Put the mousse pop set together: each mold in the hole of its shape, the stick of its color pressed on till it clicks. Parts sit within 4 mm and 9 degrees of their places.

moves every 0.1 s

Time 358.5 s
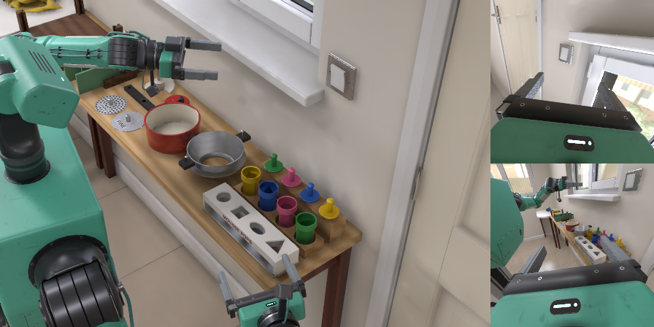C540 R500736461474507596596490527110e463806386 L485707591600508495506498600110e354731639

R499499499 L499499499500500500460
L500504498492499503460
L503512496481496507460
L505517495474494510472
L505519495471493510500
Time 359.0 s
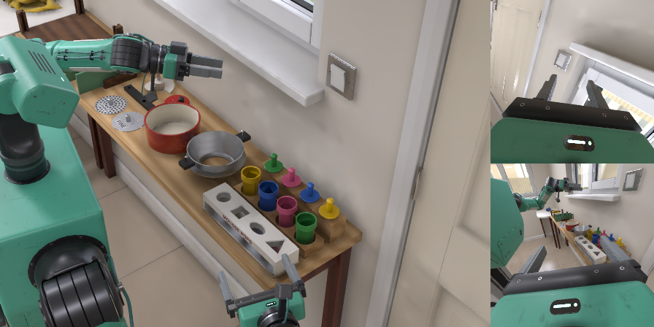C540 R500735461474507596596491527110e463806386 L487713590598518497498528596061e360736640

L504518495471492510500
L503518494471491510500
L503518494471489510500
L504518494472488510500
L504518494473488509500
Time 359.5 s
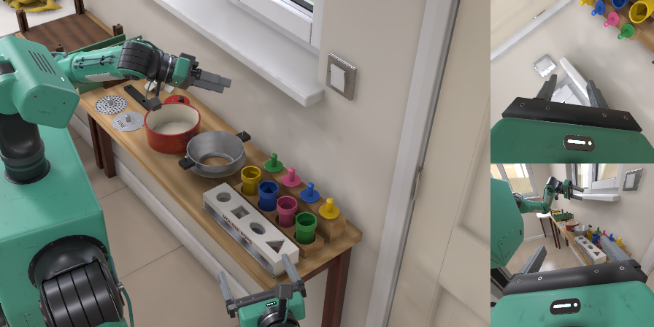C540 R500735461474507596596490527110e463806386 L489723587593536501471571565061e375746639

L503518494473487509500
L503518495474485509500
L503518495474484508500
L504518495474483508500
L503518495475482508500
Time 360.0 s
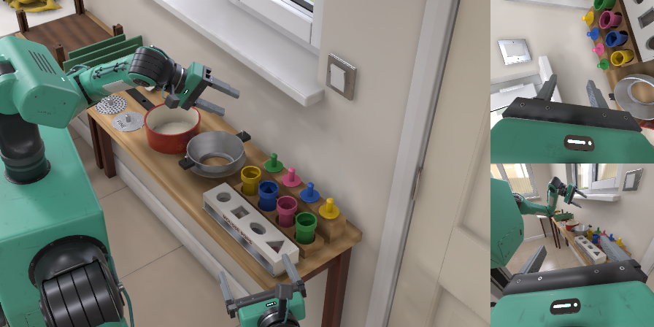C540 R500735461474507596596490527110e463806386 L491734584584553505446584512061e389755636

L503518495476481507500
L503518495476481507500
L503518495477480507500
L503518496478478507500e527518485
L503518496479478507500
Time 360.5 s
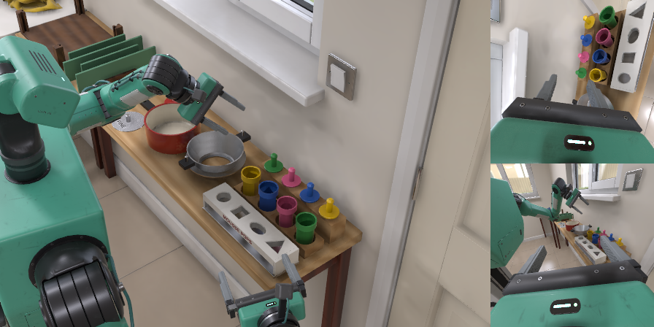C540 R500735461474507596596490527110e463806386 L493744582573568510442568455061e403764630

L503518496479477507500e519507491
L503518496480476506500e511492501
L502517497481475506500e507483507
L502517497482475506500e505480509
L503518497482474505500e506480507
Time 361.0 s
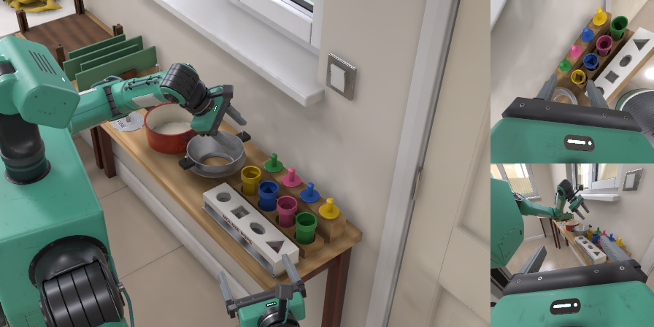C540 R500735461474507596596490527110e463806386 L495755580558581514468538413061e410760629

L503518498483473505500e508486503
L502518499484473505500e509487501
L502517498486473505500e509483503
L501517499486472505500e508483503
L502517500487471504500e509486501
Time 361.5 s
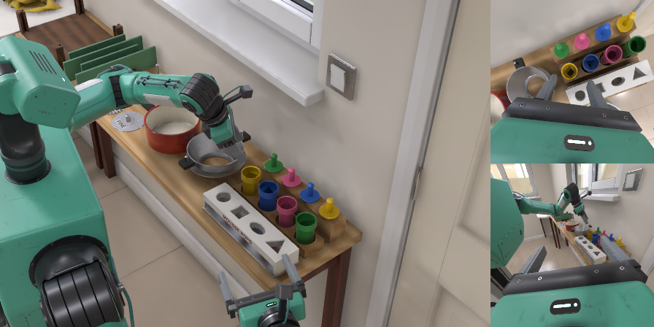C540 R500735461474507596596491527110e463806386 L497764579543589516511513401061e414751631

L502518500489470504500e510489500
L502518500490472504500e511490498
L503518501492475503500e508495498
L503517502495483502500e505495499
L503515503e500497501
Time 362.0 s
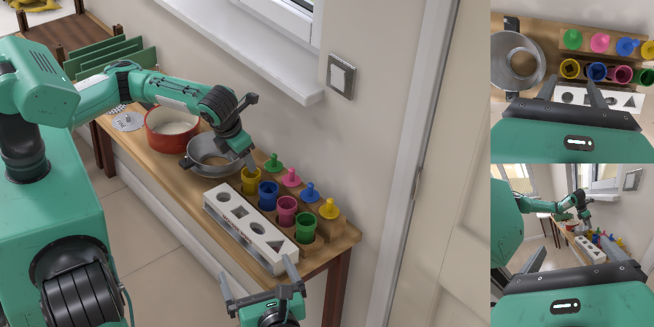C540 R500735461474507596596490527110e463806386 L499775580527594519555500417061e419747631

L502510502499499500500e498501501
L500504501e499501500
L499500500500500500500
hold
R499500500
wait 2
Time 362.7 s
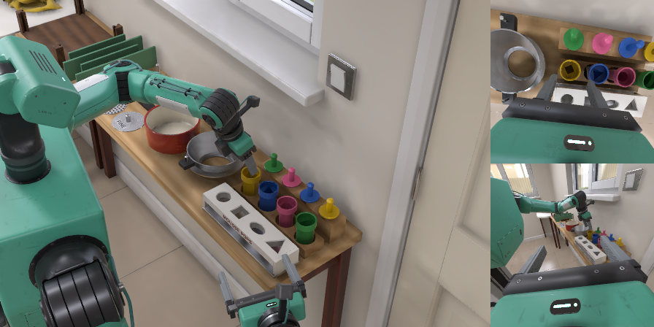C540 R500736461474507596596491527110e463806386 L500778580527595518556500417061e418747631

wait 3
L498499500
hold
hold
L500500500
L502509504
L504518507
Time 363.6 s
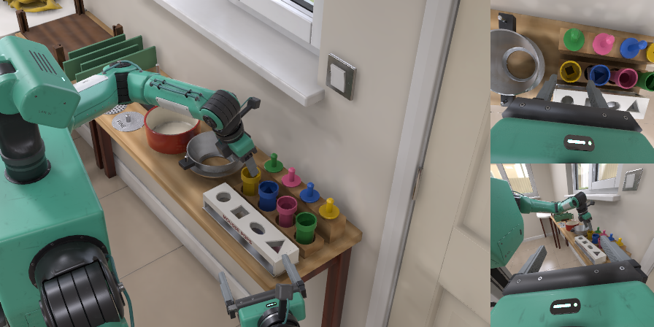C540 R500736461474507596596490527110e463806386 L500780582527595518556500417061e418747631

L505523508499500501500
L506523508
L505520506
L503515503
L501508501
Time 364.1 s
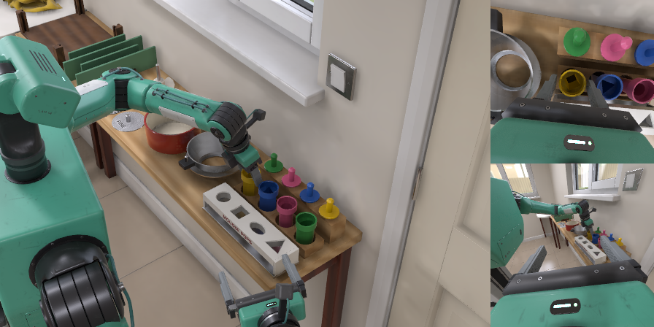C540 R500736461474507596596490527110e463806386 L503791585526595517556500417061e416752630

hold
hold
L499499499500500500487
hold
L499499500
hold
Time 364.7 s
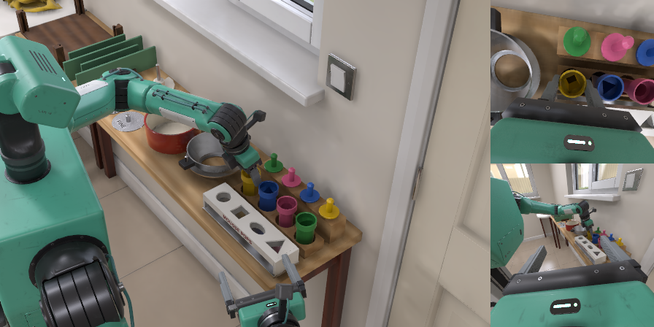C540 R500736461474507596596491527110e463806386 L503792585526595518556500417050e416752630

L499497500500500500497
L499488500
L499477499500501500500
L499468496500506500500e506483503
L498466491500511500500
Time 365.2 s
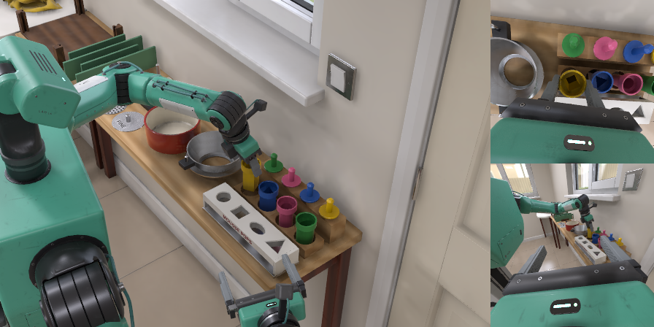C540 R500736461474507596596491527110e463806386 L503781584527595516551500414050e417748631

L495472481500515500500
L492482470500517500500
L491491464500517499500
L490497462500517500500
L490500463500516500500
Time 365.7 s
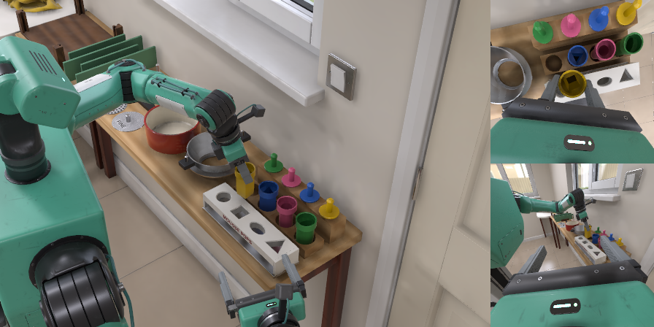C540 R500736461474507596596490527110e463806386 L499774568531595508525500403050e422745630

L491501465500515500500
L493503474500511500500
L495504484499506500500
L497503493499502500500
L498501498500501500500
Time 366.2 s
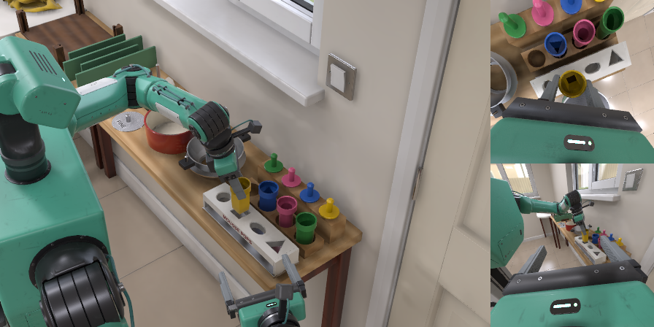C540 R500736461474507596596490527110e463806386 L496776556532595502508499400050e426748627

L499500500
hold
hold
L499504501
L498509501
L498512500
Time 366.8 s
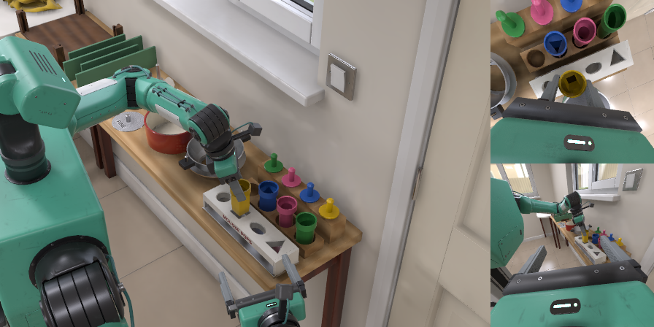C540 R500736461474507596596491527110e463806386 L496778556532595502507500400050e425749627

L499514500
L499518500
L499521500
L499519500
L499513500
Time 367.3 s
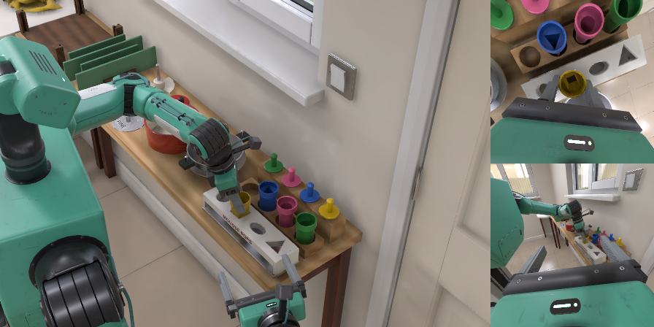C540 R500736461474507596596491527110e463806386 L496789556531595502507500400050e423754626

L499506500
hold
L499500500
hold
L499500500500500500511
hold
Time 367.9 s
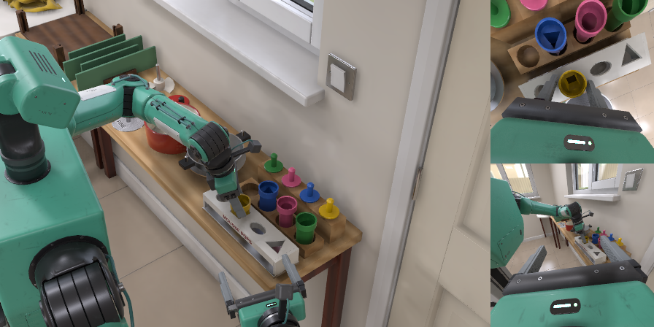C540 R500736461474507596596491527110e463806386 L496790556531595502507500400061e422755626

hold
hold
L499496500
L501485500e505490501
L506474500500501500500
L520476499500502500500
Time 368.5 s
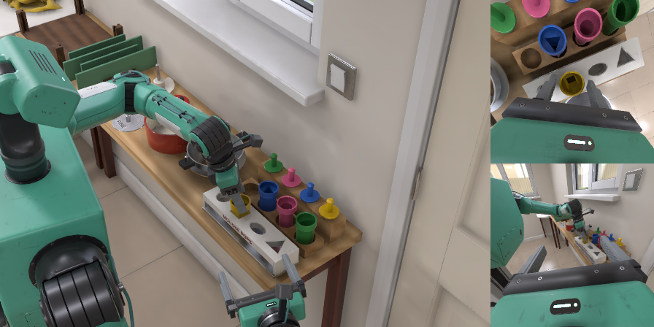C540 R500736461474507596596490527110e463806386 L497785556532595502507500400061e424751627

L536485499500504500500
L545495499500505500500
L545501499500504499500
L535502499500503499500
L521501500500502499500
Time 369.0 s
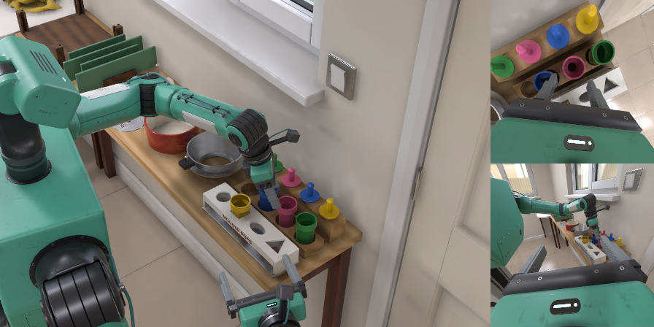C540 R501736461474507596596491527110e463806386 L518782556532595499500499400061e437749619

L510501500
hold
hold
L499499500
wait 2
L502510500500501500500
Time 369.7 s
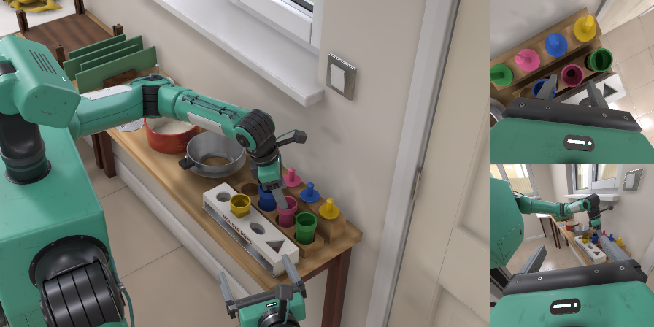C540 R500736461474507596596491527110e463806386 L522782555532595499499499400061e438749618

L506520500
L507522500
L505516500e502504497
L502509500
hold
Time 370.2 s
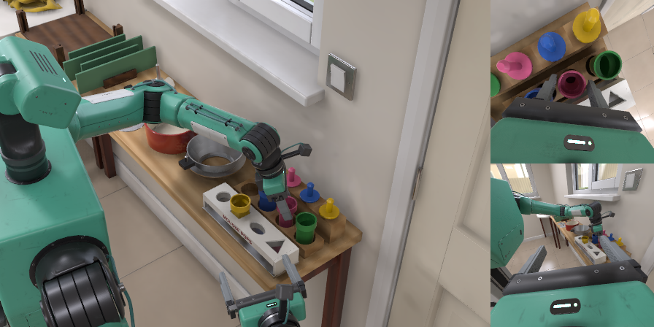C540 R501736461474507596596491527110e463806386 L525792555532595499498500400061e439752616

hold
L498499500500500500486
hold
L499499501
hold
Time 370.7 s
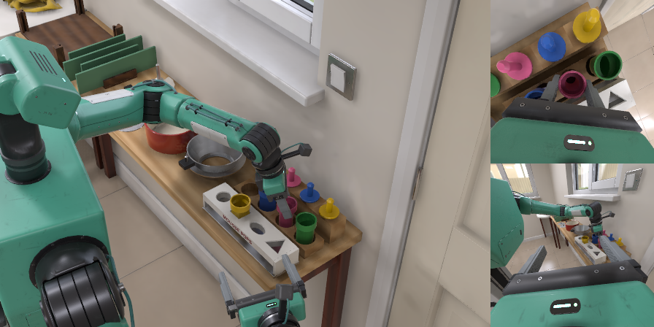C540 R500736461474507596596490527110e463806386 L525792555532595499498500400050e439752616

L499497501
L499488500
L499476500
L497464501
L494456502
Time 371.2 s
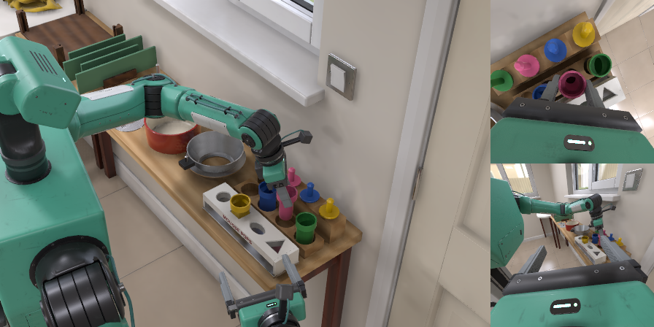C540 R501736461474507596596491527110e463806386 L525780556532595499498500400050e440748617

L487454505
L479459508
L468472512
L458485516e470493522
L454495517e464497523
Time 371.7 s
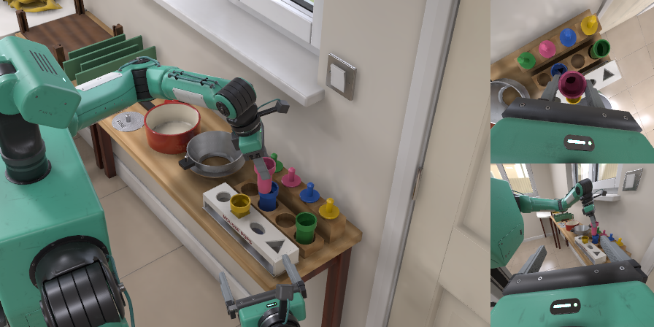C540 R500736461474507596596490527110e463806386 L509764562532595499498500400050e432741625

L453499517e461500522
L453504517e458502520
L457509516
L467518512
L478526507
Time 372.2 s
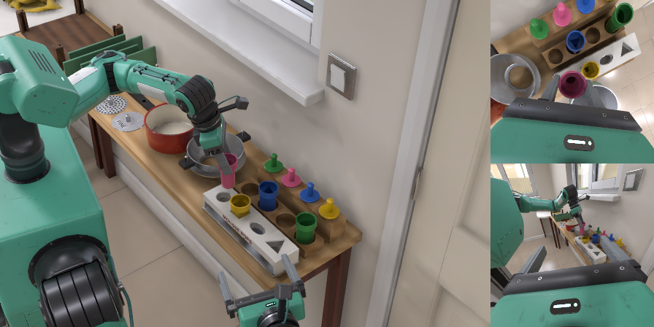C540 R500736461474507596596490527110e463806386 L488770570532595499498499400050e411742635

L489524503
L496516500
L499507499
L499502500
hold
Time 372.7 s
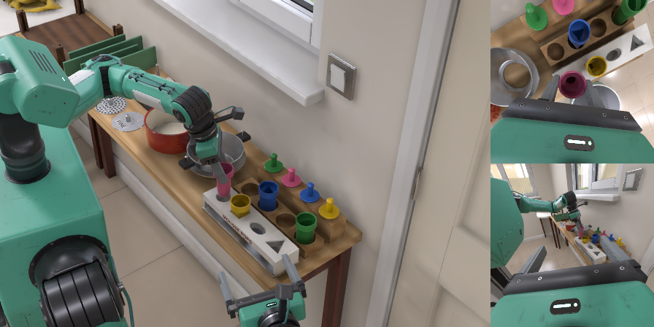C540 R500736461474507596596490527110e463806386 L486776571532595499498499400050e406745636

hold
hold
L499504498499500500500
L498509498
L498512499
L499514499
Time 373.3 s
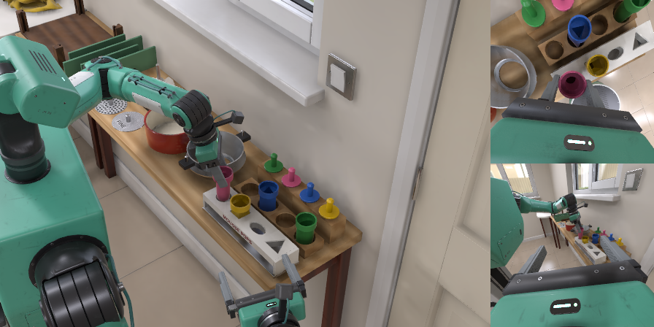C540 R500736461474507596596490527110e463806386 L486780570532595498498498400050e405747636

L500518499
L499521500
L499518500
L499513500
L499506499
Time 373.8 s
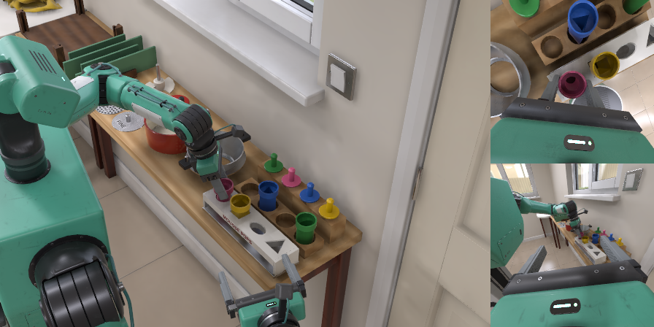C540 R500736461474507596596490527110e463806386 L486790570532595498498499400050e403751635

hold
hold
L499500500499500500511
hold
hold
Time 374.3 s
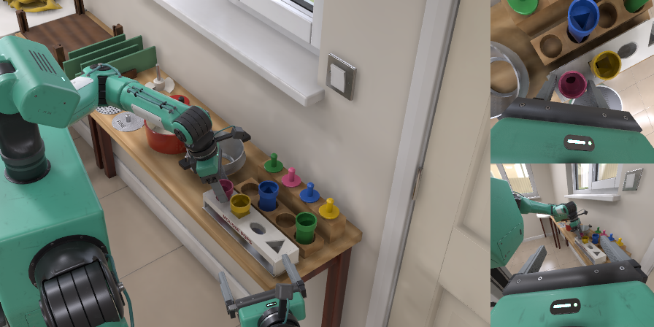C540 R500736461474507596596490527110e463806386 L486791570532595497498498400061e402752635

hold
L500492500
L500481500
L502473500501496500500
L507473499501489500500e520489498
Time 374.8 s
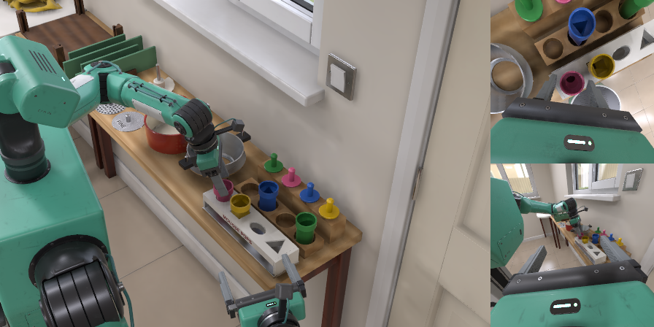C540 R500736461474507596596490527110e463806386 L486785570532595498499498400061e405749635

L516479499500483499500
L523489499500482499500
L527497498501482500500
L528502498501482500500
L528504498500482499500
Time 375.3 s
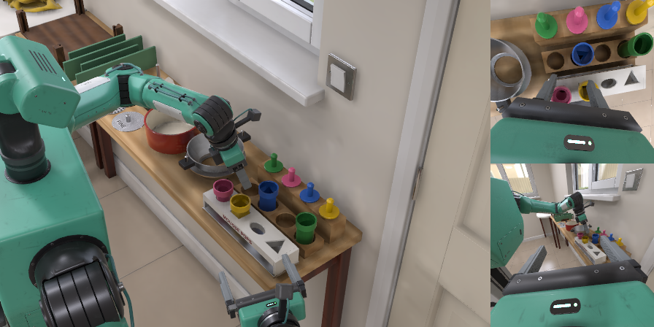C540 R500736461474507596596491527110e463806386 L498779569531595509530499405061e421749629

L527506498500482499500
L524506498501484499500
L519504499501489499500
L511502499500494500500
L504501500
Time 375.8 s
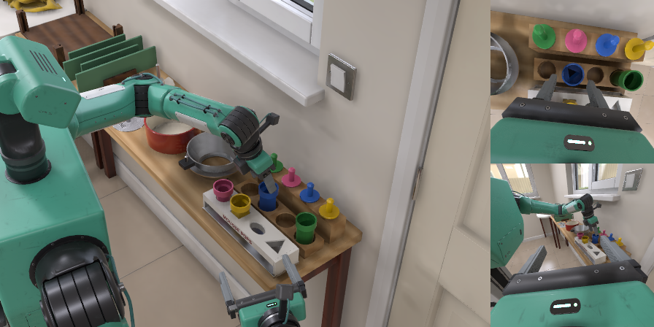C540 R501736461474507596596491527110e463806386 L511782568527595518555500417061e432751622

hold
L499499500500500499500
hold
hold
hold
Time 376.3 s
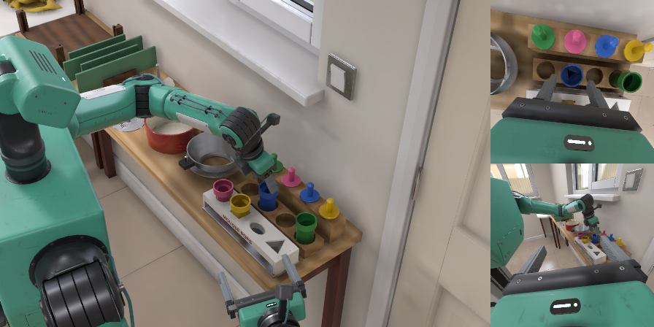C540 R500736461474507596596491527110e463806386 L512782568528594518556500417061e432751622

L501510502
L504521504
L505522505e498506499
L504517504
L502508502
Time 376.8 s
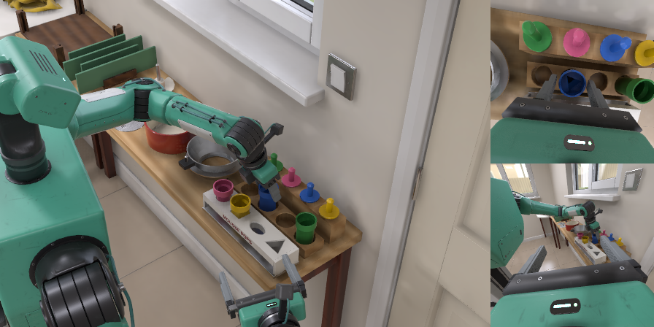C540 R501736461474507596596491527110e463806386 L514792570527594518556500417061e431754621

hold
L499499500
L499499500500500500486
hold
hold
hold
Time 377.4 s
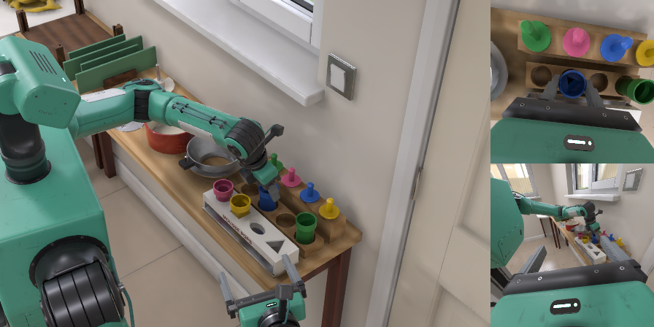C540 R500736461474507596596491527110e463806386 L514792570528594518556500417051e431755621

L499497500
L499488500
L499478500500501500500
L499470498500506500500
L499468493500511500500
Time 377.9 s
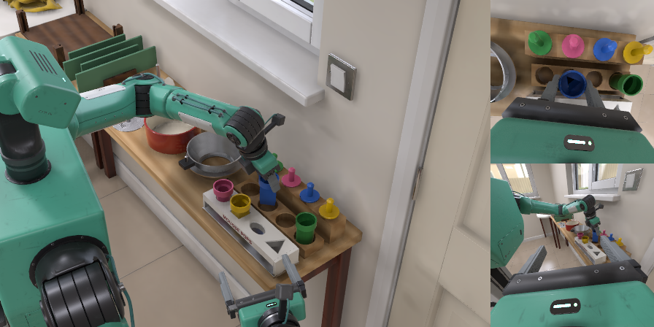C540 R500736461474507596596491527110e463806386 L514783570528594517553500415051e432751622

L501473483500514500500
L502482474500516500500
L502489468500517500500
L502495465500517500500e515497490
L502498463500517499500e516498488
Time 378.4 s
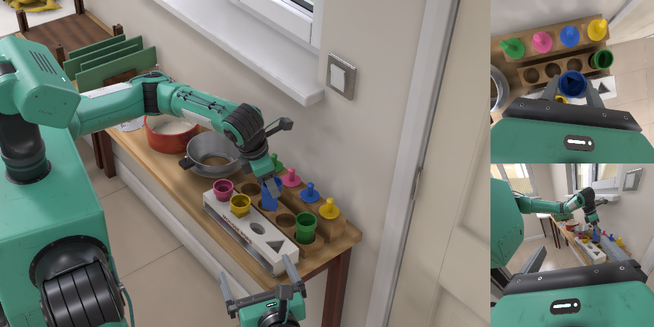C540 R500736461474507596596491527110e463806386 L516775553532594507522500402051e439747618

L502499464500517499500e516499487
L502499464500517500500
L502499464500517500500
L502500465499517500500
L501501468499516500500
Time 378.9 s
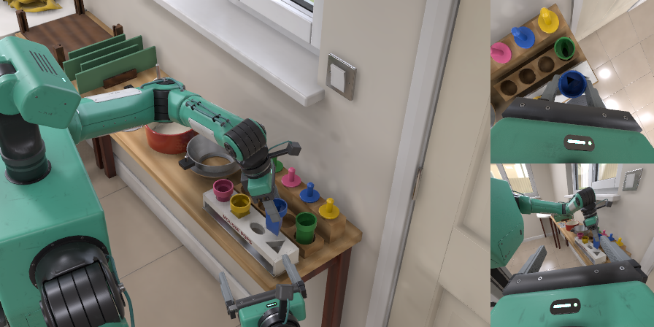C540 R501736461474507596596491527110e463806386 L517775534533594496490499401051e448747610

L500503476500511500500
L500504484500506500500
L500503493
L499501499500501499500
hold
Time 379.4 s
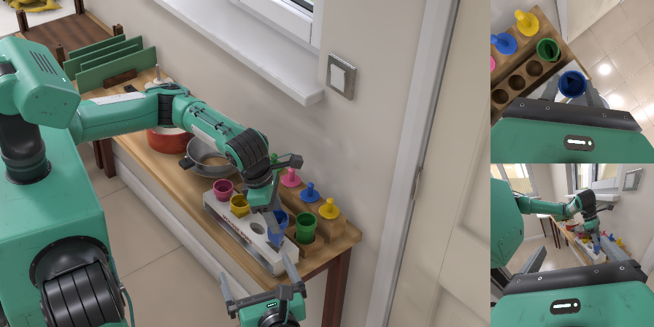C540 R501736461474507596596491527110e463806386 L518776528533594493481499402051e451748607

hold
hold
L499499500
hold
L498502500499500501500
L498506501498500501500
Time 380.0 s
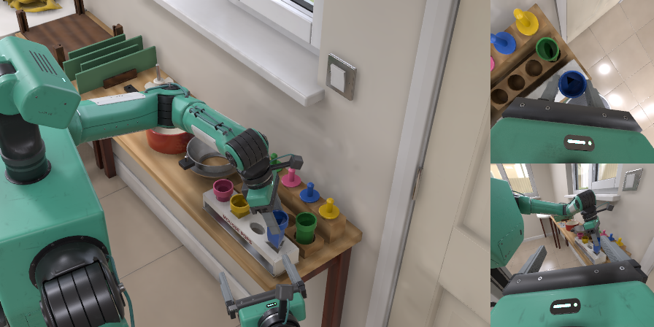C540 R500736461474507596596491527110e463806386 L517777528532594492481498402051e451749607

L498511501
L498513500499500500500
L499515500
L499520500
L498520500
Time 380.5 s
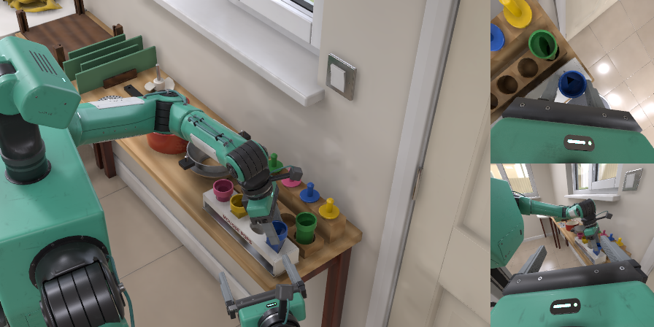C540 R501736461474507596596491527110e463806386 L517787528532594491481497402051e448754607

L499515500
L499510501
hold
hold
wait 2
L498499500500500500511
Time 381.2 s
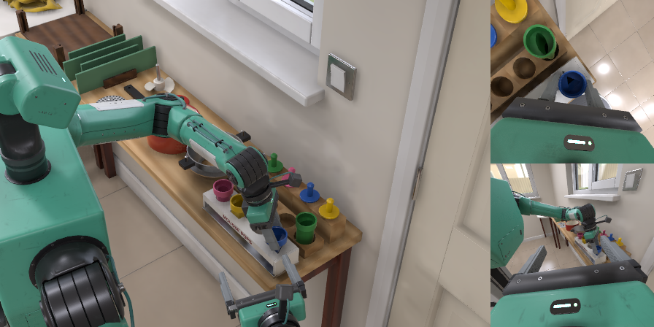C540 R500736461474507596596491527110e463806386 L517790528532594491481497402051e447756607

hold
hold
hold
L499493501
L500480501e505488501
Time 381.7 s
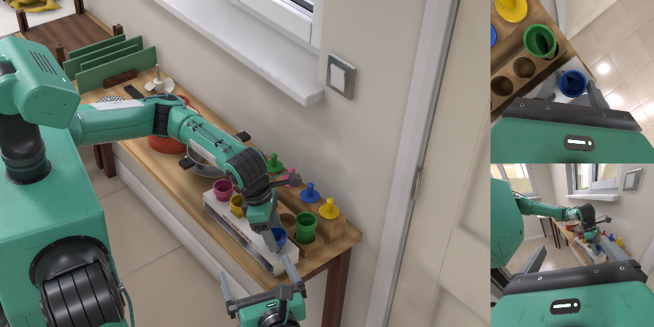C540 R500736461474507596596491527110e463806386 L517790528532594491481497402062e447756607

L502472503500495500500e508483500
L506473507500487500500
L512481511501482500500
L518492515501481500500
L521500518501481500500
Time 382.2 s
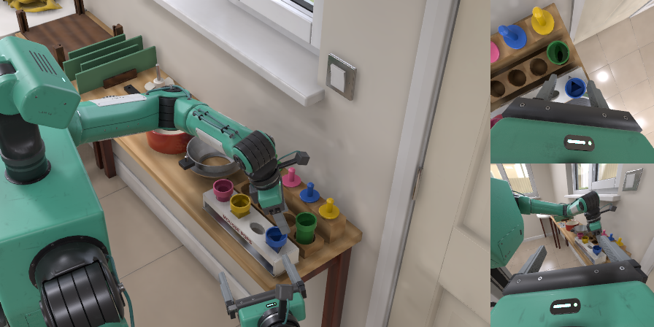C540 R500736461474507596596490527110e463806386 L522779531533594498501498400062e452749605

L521505519501480500500
L518507516500483499500
L514507513500487499500
L509504509501492499500
L503501504
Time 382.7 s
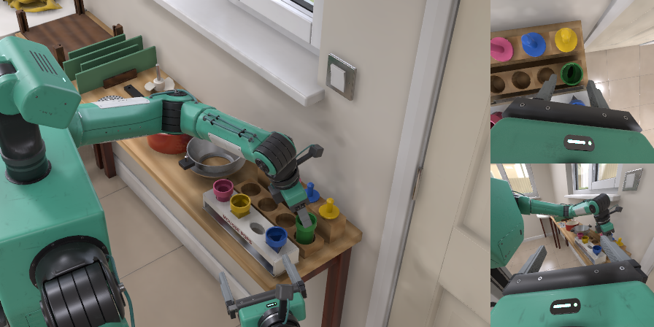C540 R501736461474507596596491527110e463806386 L532782540532594510532499405062e454750601

L500500501500499500500
hold
hold
hold
L502509502
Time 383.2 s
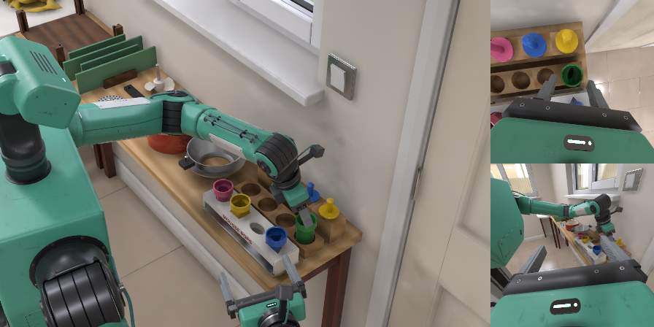C540 R500736461474507596596491527110e463806386 L533783540531594510533499406062e454750601

L506519503
L506521503
L505517503500500499500
L502509502
hold
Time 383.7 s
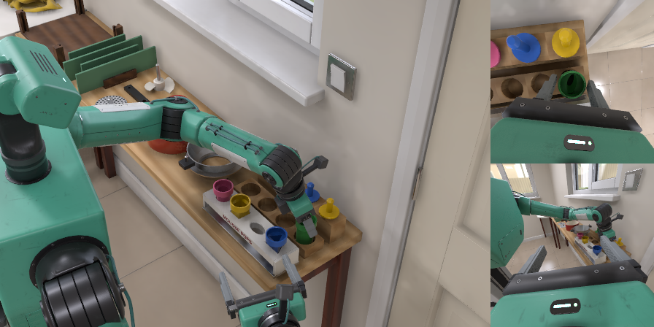C540 R501736461474507596596491527110e463806386 L536792541532594510533499406062e454754600

hold
L499499500500500500486
hold
hold
hold
L499497501
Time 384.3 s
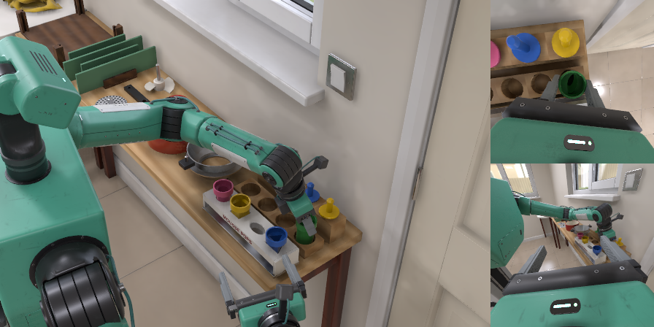C540 R501736461474507596596491527110e463806386 L536792541532594510533499406051e454754600

L499487501e503491501
L498477501500501500500e504486502
L497475500500507500500
L495479499500513500500
L491483500500516500500
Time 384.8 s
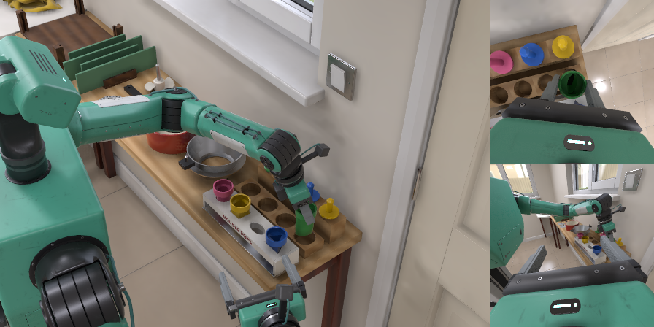C540 R500736461474507596596490527110e463806386 L535782541533594507523499403051e454749602

L488487500500518500500
L485490500500519500500
L483491500500519500500
L482493500500519500500
L482494500500519500500
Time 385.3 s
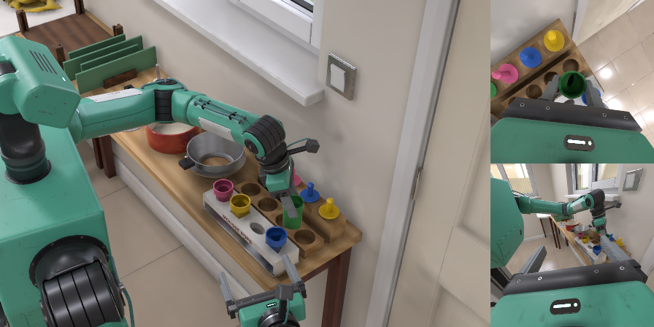C540 R500736461474507596596490527110e463806386 L527777541533594494484499401051e448747610

L482495500500520500500
L481496500499519500500
L481497500499519500500e487497513
L481497501500519500500
L481496501500519500500
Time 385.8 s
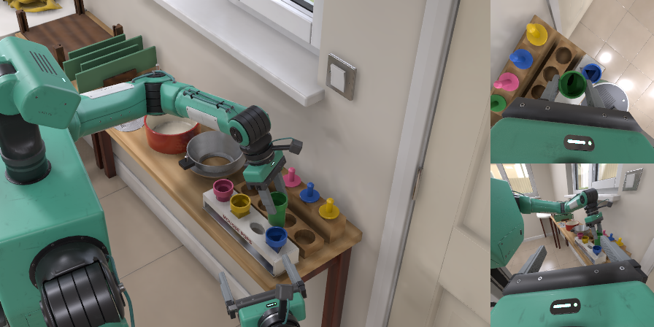C540 R500736461474507596596491527110e463806386 L517775541529594482449499414051e441746617

L480497500500519500500
L480499500500519500500
L481501500500519500500
L484503500500515500500
L487505501500510500500
